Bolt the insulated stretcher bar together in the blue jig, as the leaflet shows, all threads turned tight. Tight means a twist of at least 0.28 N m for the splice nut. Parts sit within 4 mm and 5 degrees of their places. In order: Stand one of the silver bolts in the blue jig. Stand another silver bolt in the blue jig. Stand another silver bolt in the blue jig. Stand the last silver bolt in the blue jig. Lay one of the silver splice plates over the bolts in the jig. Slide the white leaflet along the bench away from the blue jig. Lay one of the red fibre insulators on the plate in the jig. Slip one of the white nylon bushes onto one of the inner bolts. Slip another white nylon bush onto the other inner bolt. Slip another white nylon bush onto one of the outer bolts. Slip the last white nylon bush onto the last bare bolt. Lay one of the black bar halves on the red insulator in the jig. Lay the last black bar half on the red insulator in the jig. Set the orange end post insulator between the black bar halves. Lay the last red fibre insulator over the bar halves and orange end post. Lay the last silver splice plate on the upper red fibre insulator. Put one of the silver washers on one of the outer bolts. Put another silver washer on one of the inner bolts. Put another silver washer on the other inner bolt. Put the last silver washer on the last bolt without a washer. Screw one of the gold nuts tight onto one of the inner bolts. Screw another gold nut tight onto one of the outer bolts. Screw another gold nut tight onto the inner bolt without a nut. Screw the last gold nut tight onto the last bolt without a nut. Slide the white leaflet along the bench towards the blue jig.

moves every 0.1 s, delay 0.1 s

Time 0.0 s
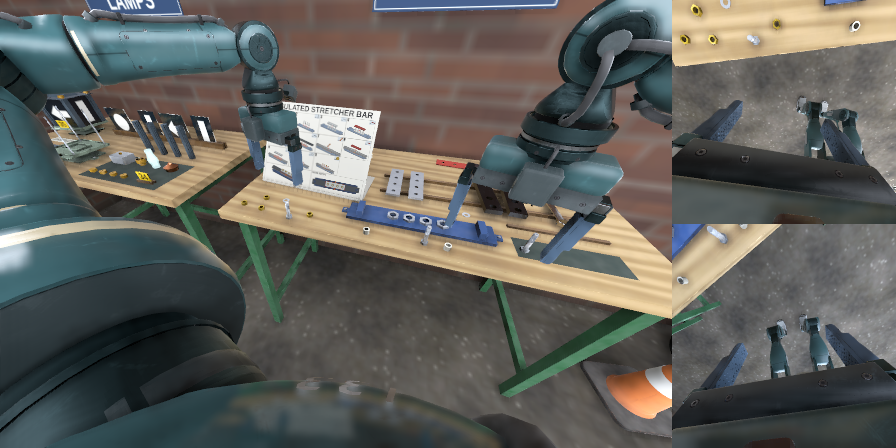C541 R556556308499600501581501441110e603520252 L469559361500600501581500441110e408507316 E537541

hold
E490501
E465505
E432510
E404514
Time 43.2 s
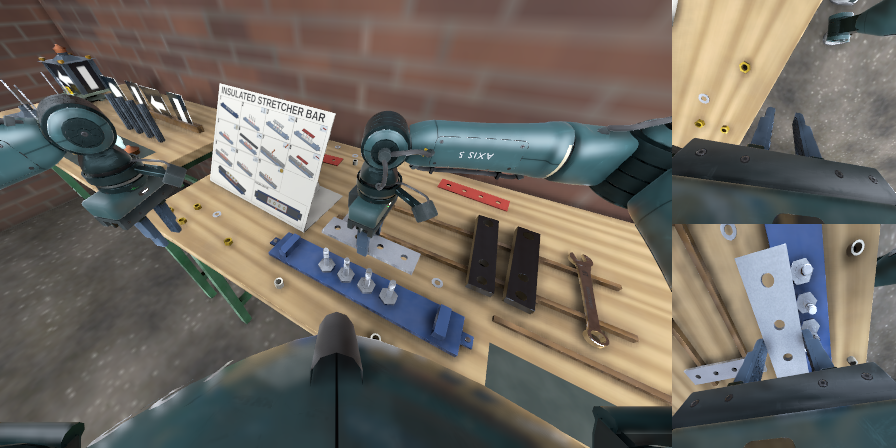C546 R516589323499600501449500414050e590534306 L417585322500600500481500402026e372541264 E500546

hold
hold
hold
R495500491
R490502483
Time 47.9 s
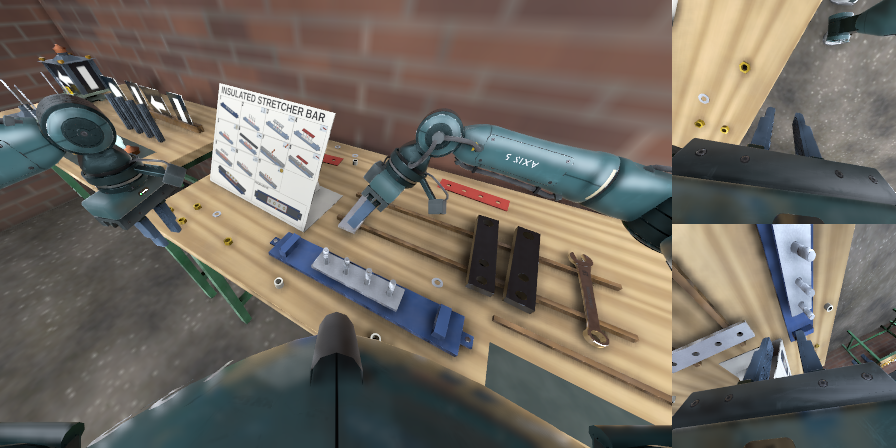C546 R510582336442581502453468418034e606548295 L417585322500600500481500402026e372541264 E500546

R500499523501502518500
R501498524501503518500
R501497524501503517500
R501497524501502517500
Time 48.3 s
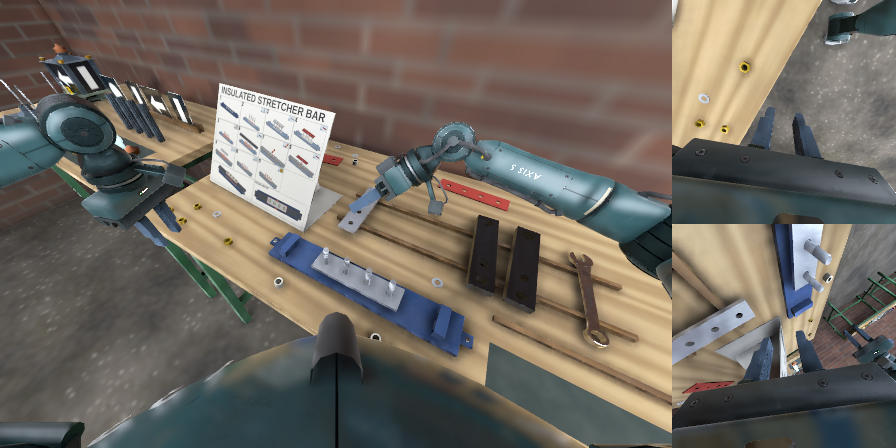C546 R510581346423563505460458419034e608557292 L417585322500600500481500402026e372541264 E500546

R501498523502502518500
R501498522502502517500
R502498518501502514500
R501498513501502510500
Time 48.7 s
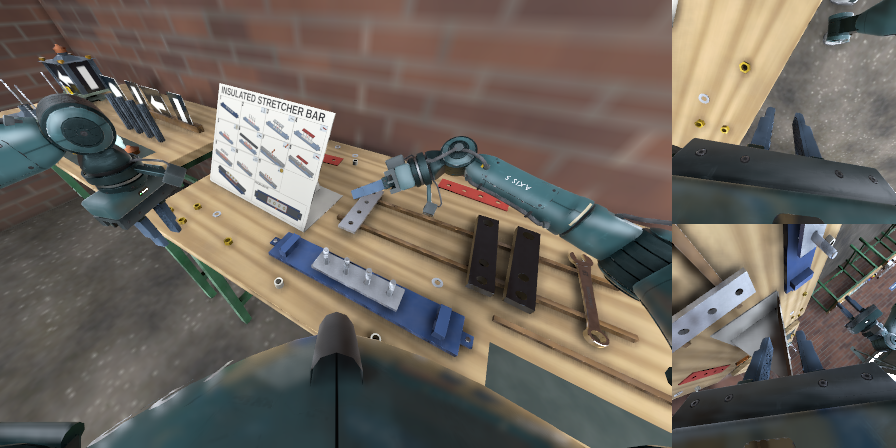C546 R511580356409541509470450419034e605565291 L417585322500600500481500402026e372541264 E500546

R500500507501501505500
R500500502
hold
hold
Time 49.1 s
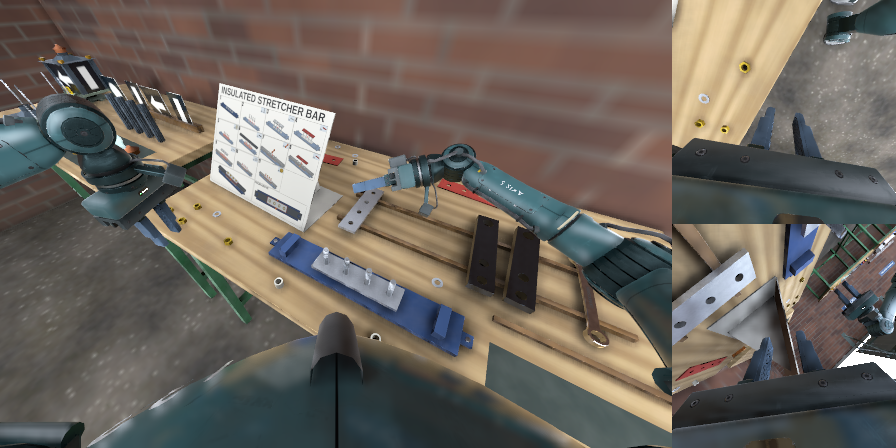C546 R512580359407535510472449419034e604567291 L417585322500600500481500402026e372541264 E500546

B500501499
B501505496
B501511492
B502516488
B502521485
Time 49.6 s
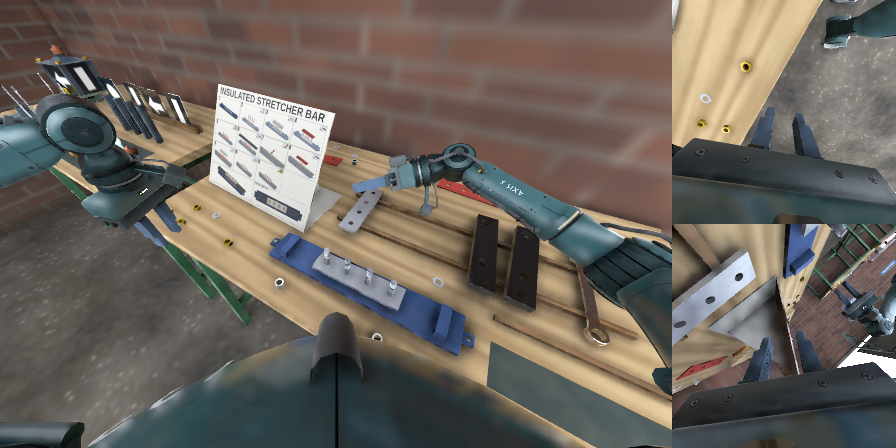C546 R512580359407535510472449419034e604567291 L417585322500600500481500402026e372541264 E500546

B503525482
B504529479
B504532476
B504534475
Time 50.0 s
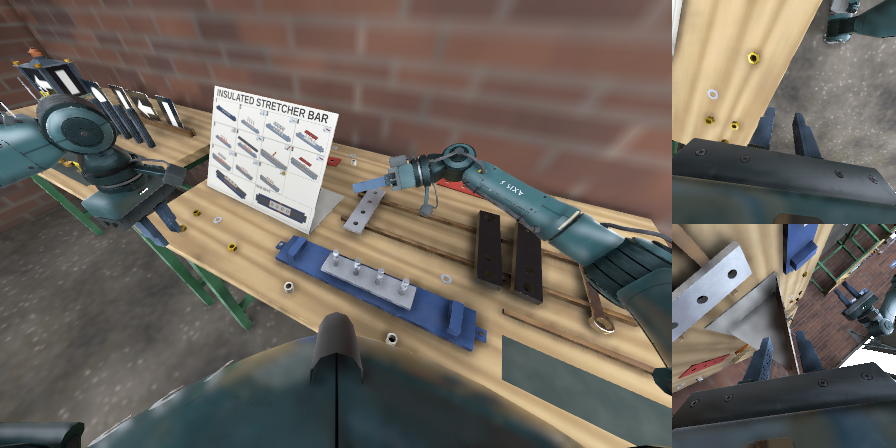C546 R512580359407535510472449419034e604567291 L417585322500600500481500402026e372541264 E500546

B505535474
B505536473
B505536473
B504534475
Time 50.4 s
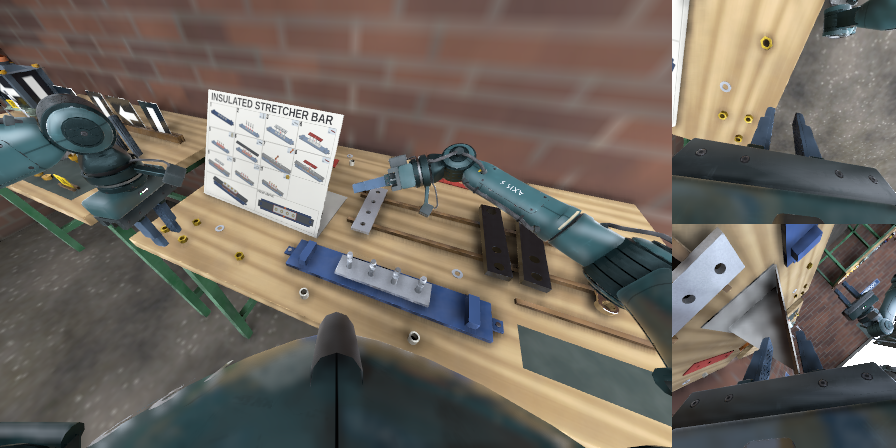C546 R512580359407535510472449419034e603567290 L417585322500600500481500402026e370541266 E500546

B504533476
B504530477
B504527480
B503523483
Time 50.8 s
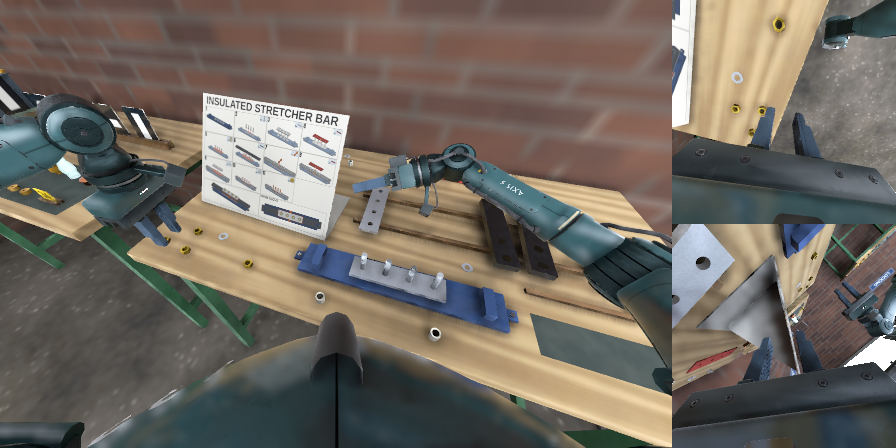C546 R512580359407535510472449419034e603567290 L417585322500600500481500402026e371541265 E500546

B502518487
B501513490
B500507495
hold
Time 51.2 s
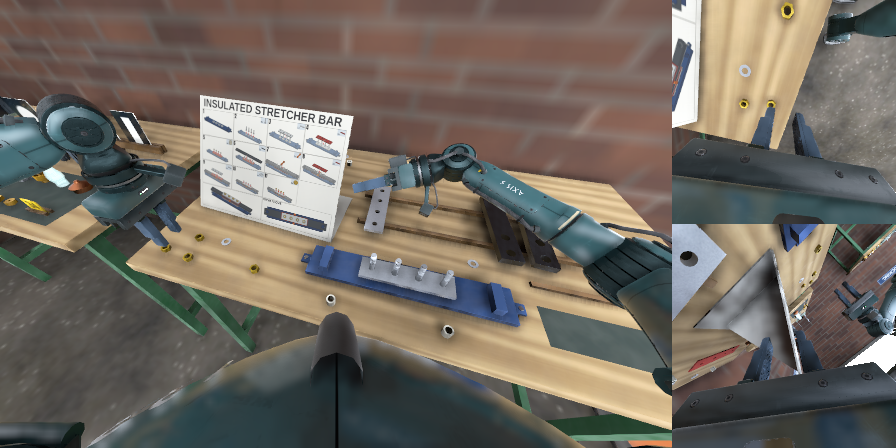C546 R512580359407535510472449419034e604567291 L417585322500600500481500402026e372541264 E500546

hold
hold
hold
R500494500
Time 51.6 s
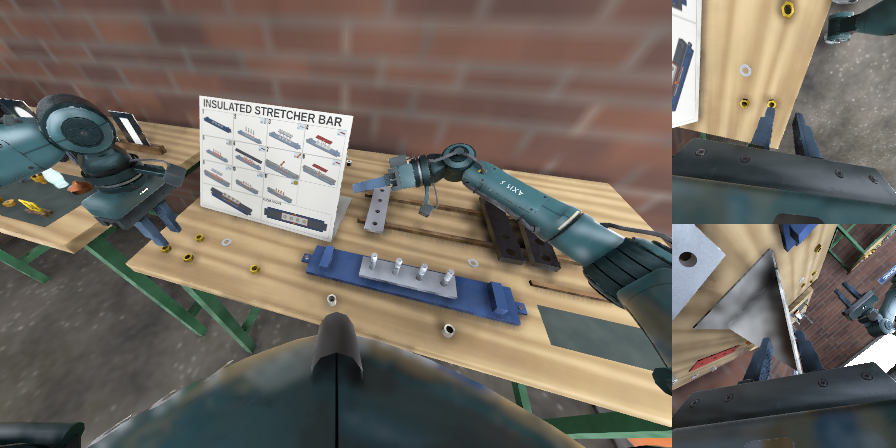C546 R512580359407535510472449419034e604567291 L417585322500600500481500402026e372541264 E500546

R501488500
R501486500
R501489500
R500493500500501500500
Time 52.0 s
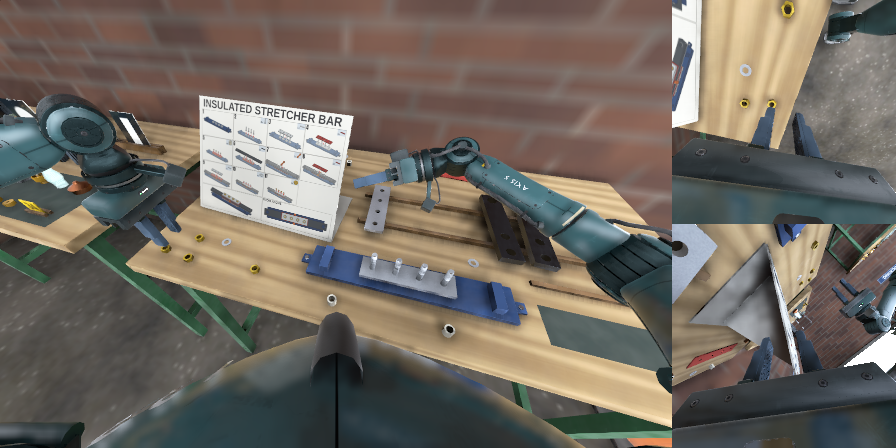C546 R512575359407535510472449419034e605565291 L417585322500600500481500402026e372541264 E500546

hold
R500500500
hold
R499501500
R492503501
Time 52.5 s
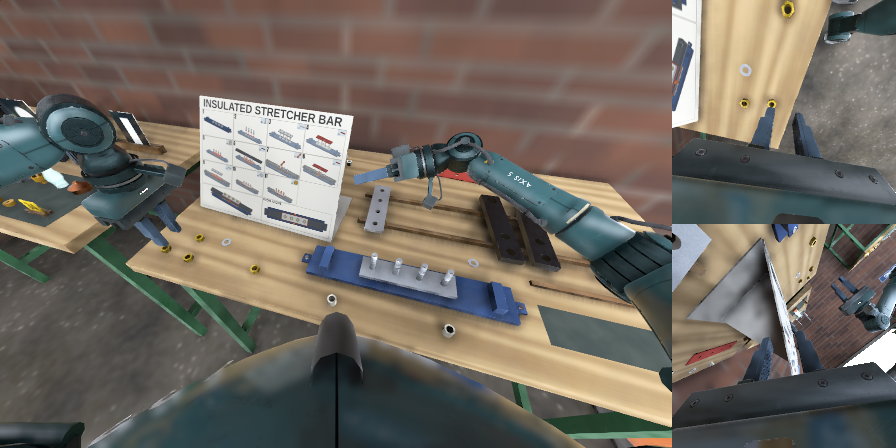C546 R512574359407535511471449419034e605565291 L417585322500600500481500402026e372541264 E500546

R485506502
R481508502
R480508502
R480508502
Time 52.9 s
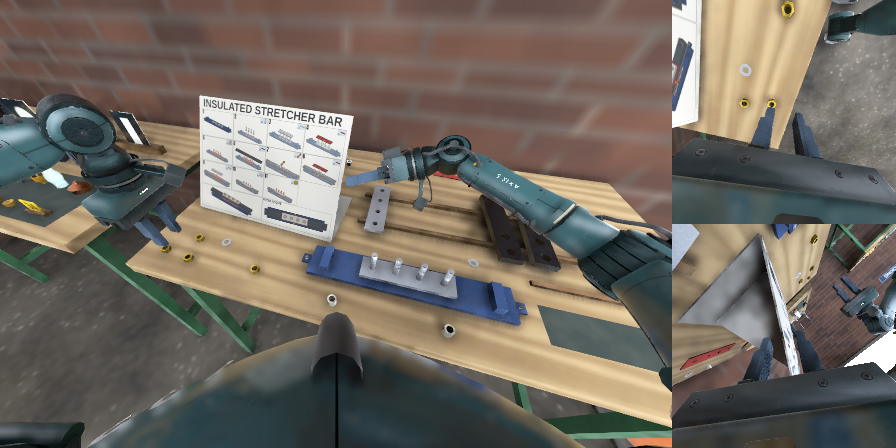C546 R504577360407535510472449419034e600566294 L417585322500600500481500402026e372541264 E500546

R481507503
R482507502
R484506502
R491504501
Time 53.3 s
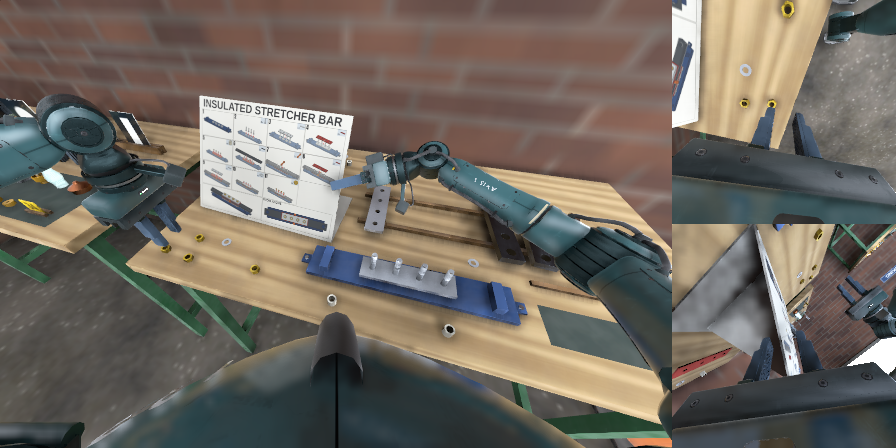C546 R497580360407535510471449419034e595568297 L417585322500600500481500402026e372541264 E500546

hold
hold
R500500500500500500466
R500500500
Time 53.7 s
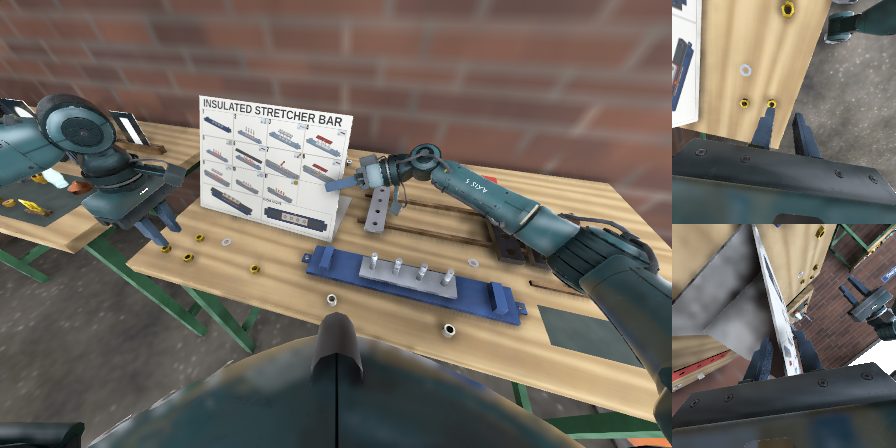C546 R495581361407535511471449419027e595568297 L417585322500600500481500402026e372541264 E500546

hold
hold
hold
hold
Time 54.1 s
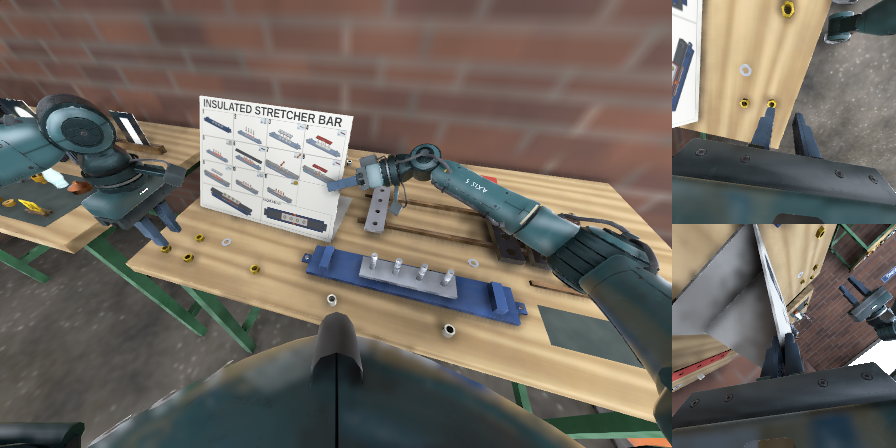C546 R496581361407535511471449419003e595568297 L417585322500600500481500402026e372541264 E500546

hold
hold
R490500502
R480500504
R475500504
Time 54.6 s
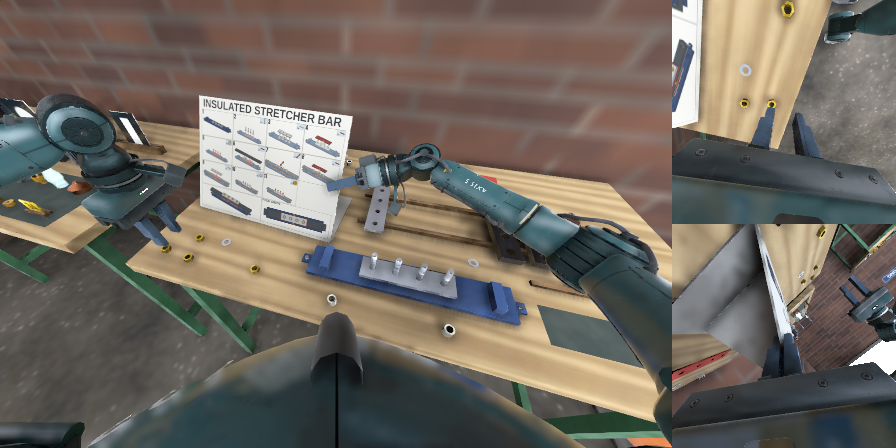C546 R493581361407536511471449419003e592568299 L417585322500600500481500402026e372541264 E500546

R474500504
R475500504
R475500505
R475500505
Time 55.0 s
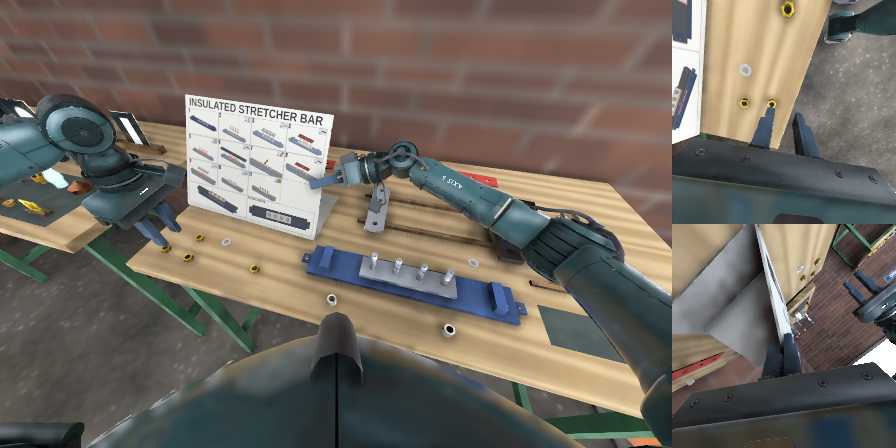C546 R482581363407536511471449419003e583567303 L417585322500600500481500402026e372541264 E500546

R475500504
R475500504
R475500504
R475500504
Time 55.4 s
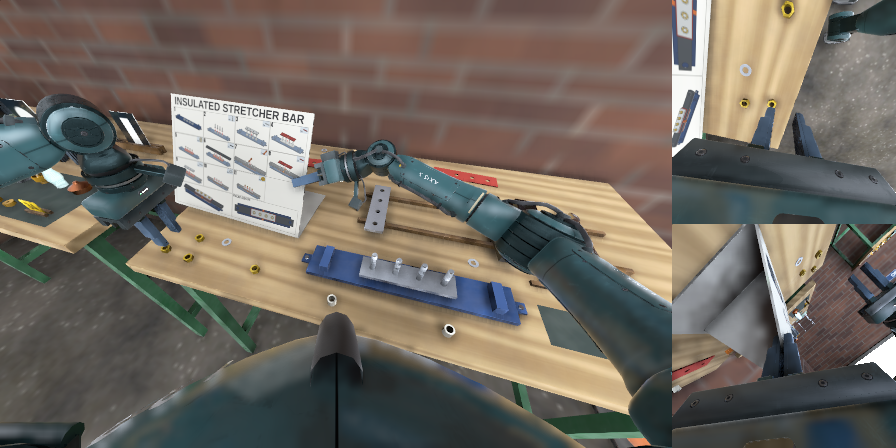C546 R470581365407536511471449419003e574566306 L417585322500600500481500402026e372541264 E500546

R475500504
R475500504
R475500504
R475500504
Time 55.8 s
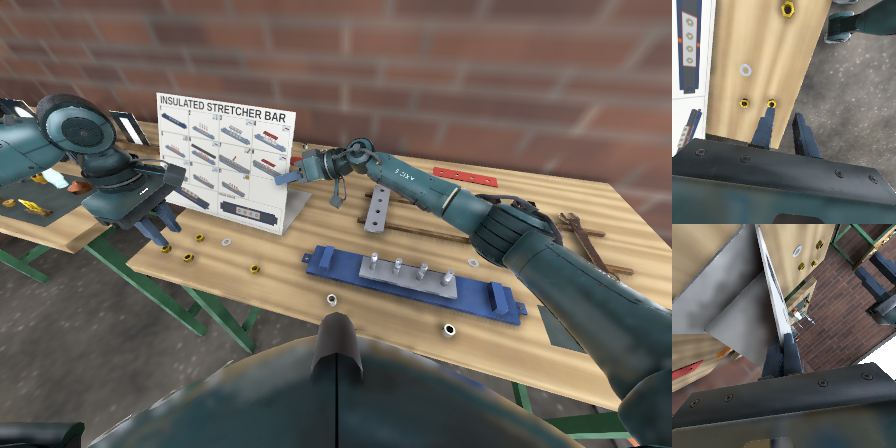C546 R460581367407536511471449419003e563565308 L417585322500600500481500402026e372541264 E500546

R476500504
R477500504
R480500504
R487500502
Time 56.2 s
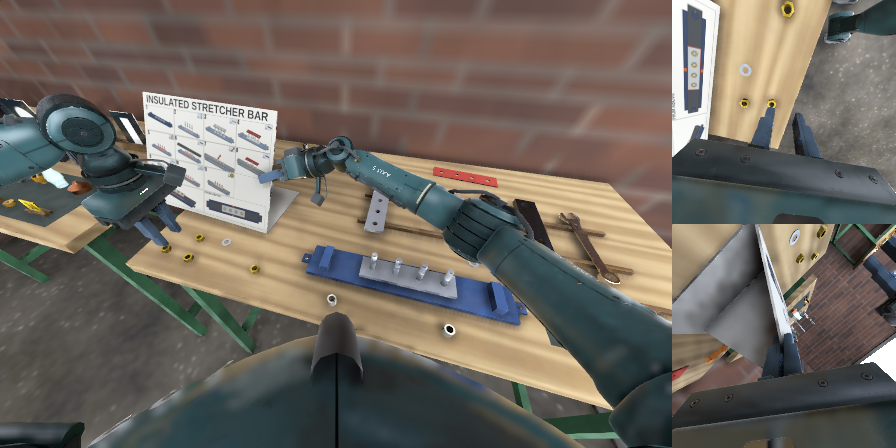C546 R449581369407536511471449419003e552563309 L417585322500600500481500402026e372541264 E500546

R496500500499500500531
R500500500
hold
R500499500500499501500
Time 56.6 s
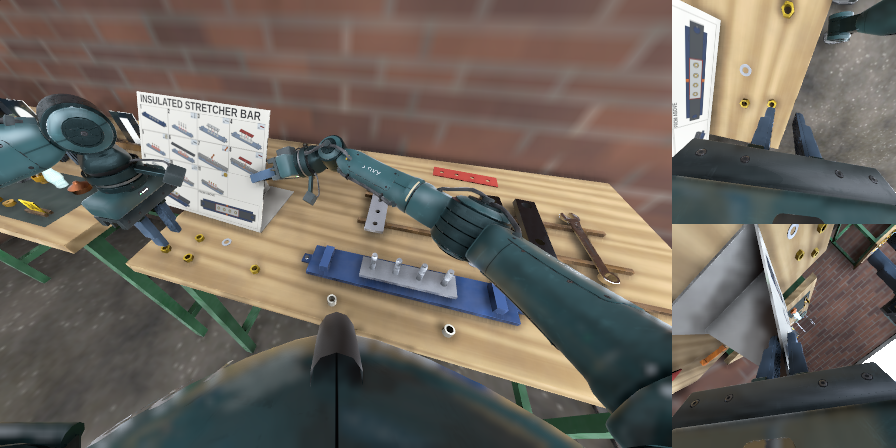C546 R448581369407536511471449419021e551563309 L417585322500600500481500402026e372541264 E500546

hold
R500500500500500500500
hold
hold
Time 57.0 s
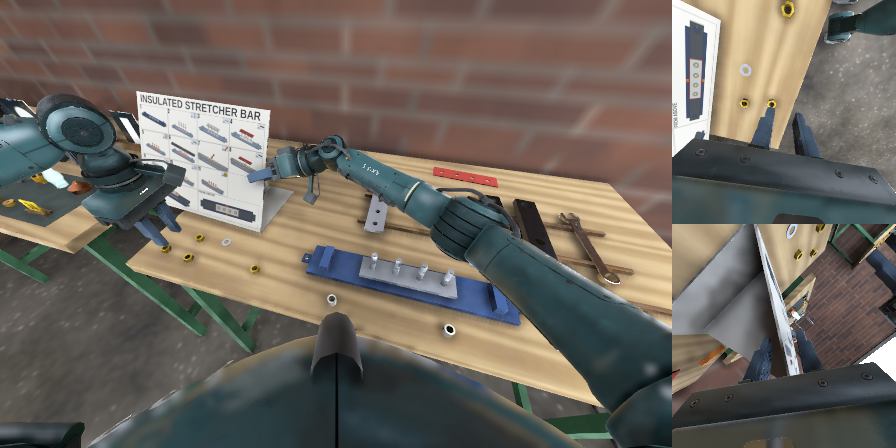C546 R448581369407536510472449419034e551563309 L417585322500600500481500402026e372541264 E500546

hold
R511496499
R521492498
R527490498
